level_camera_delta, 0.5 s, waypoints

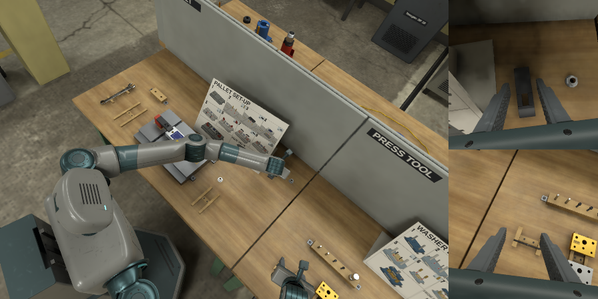R 352 1058 135, 28 85 45, 85 0 -53, 62. L 384 1208 606, 30 87 40, 80 0 -60, 48. Base. Camera 1239, 9 86 50, 99 -10 0

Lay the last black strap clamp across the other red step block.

R500500500 L500513500500501500460 B500500500
